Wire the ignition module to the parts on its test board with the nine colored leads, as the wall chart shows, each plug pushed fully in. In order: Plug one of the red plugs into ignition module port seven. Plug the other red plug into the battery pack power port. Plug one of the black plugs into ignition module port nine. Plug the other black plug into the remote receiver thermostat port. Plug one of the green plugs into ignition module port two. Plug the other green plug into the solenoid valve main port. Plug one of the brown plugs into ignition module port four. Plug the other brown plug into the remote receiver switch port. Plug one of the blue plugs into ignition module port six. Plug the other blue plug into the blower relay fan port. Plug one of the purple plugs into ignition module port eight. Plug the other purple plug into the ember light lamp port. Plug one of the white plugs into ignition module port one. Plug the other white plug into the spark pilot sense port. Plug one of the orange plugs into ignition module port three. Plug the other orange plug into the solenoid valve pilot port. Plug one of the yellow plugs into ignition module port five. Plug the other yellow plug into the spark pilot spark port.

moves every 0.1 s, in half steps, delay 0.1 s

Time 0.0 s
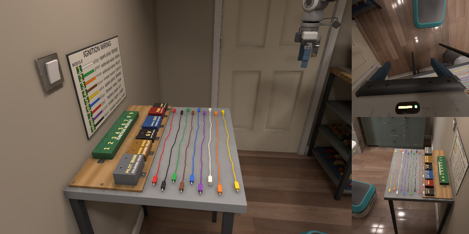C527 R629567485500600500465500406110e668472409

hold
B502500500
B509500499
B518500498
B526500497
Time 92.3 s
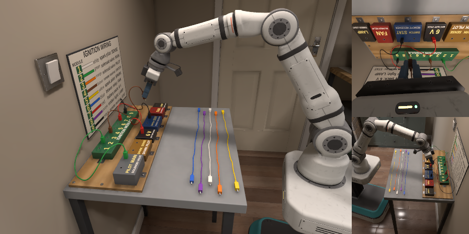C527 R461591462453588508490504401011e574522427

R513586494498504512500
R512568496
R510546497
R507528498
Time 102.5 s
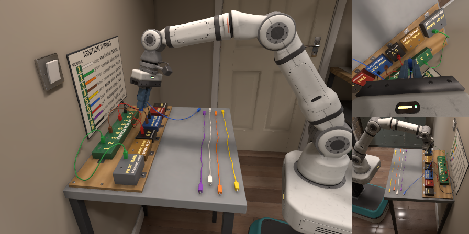C527 R461587434472595485446471421011e568525422

R418504585538466531500
R424524579536468528500
R442554560533472527500
R460578539528476523500
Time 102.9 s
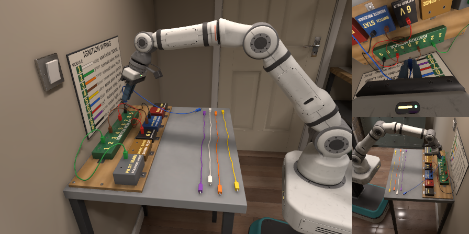C527 R444588453454589502473488404011e560532427

R476584519518486515500
R482578508508494507500
R480560503
R475542504
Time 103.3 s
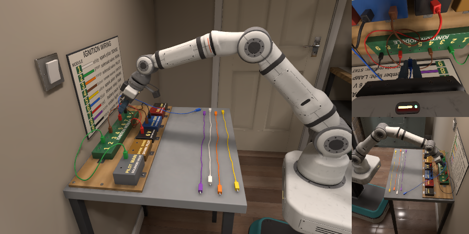C527 R437604459443582508486500401011e557535429

R476524502
R482514502
R491506501
hold
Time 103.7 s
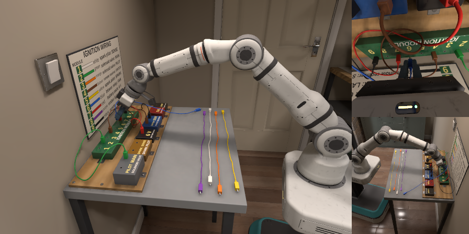C527 R432610459443582508486500401011e552541430

hold
hold
R500500500
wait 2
R500504500
R500510500
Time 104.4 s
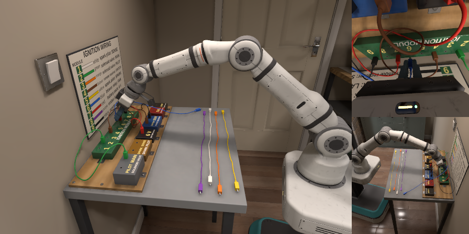C527 R431611459443582508486500401011e552541430

R500512500
R500510500
R500508500
R500510500501498498500
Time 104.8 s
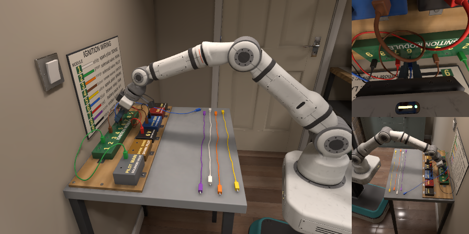C527 R431613459443582508486499401011e551542430

R500518500
R500528500500500496500
R498536499498502493500
R498544499497500490500
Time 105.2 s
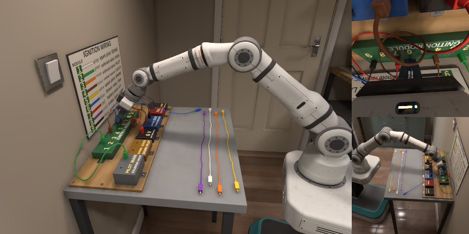C527 R431614459443582508486500401011e551542430

R497554501498500489500
R497562501498500489500
R497562501
R498552499
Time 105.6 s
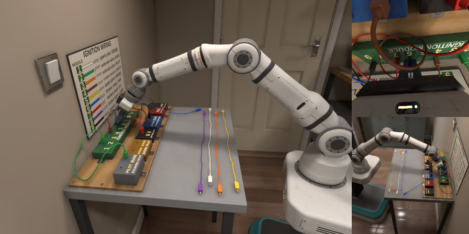C527 R431615459444582508486500401011e549544430

R500526500500500496500
R500502500500500500500
R500496500500500500500
hold
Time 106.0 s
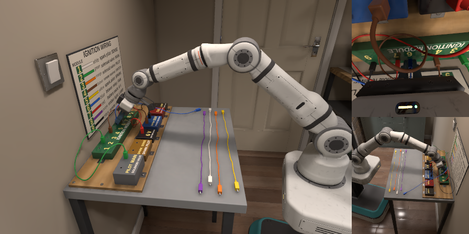C527 R431615459443582508486500401011e551543430

hold
R500496500500500500511
hold
hold
hold
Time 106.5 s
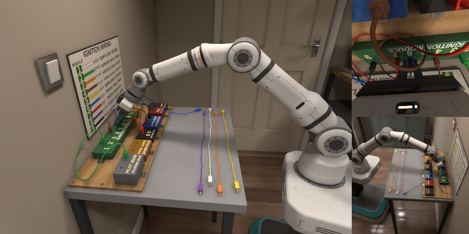C527 R431615459443582508486500401019e551543430

hold
hold
R509486499
R522470498501498498500
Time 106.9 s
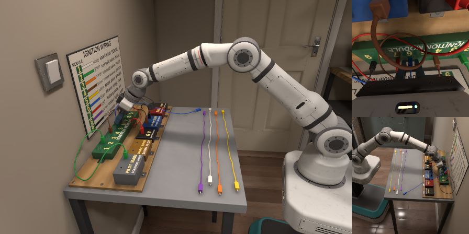C527 R431615459443582508486500401022e551543430

R540446496502496488500
R553428496505494476500
R563418498505490463500
R575418504507486453500
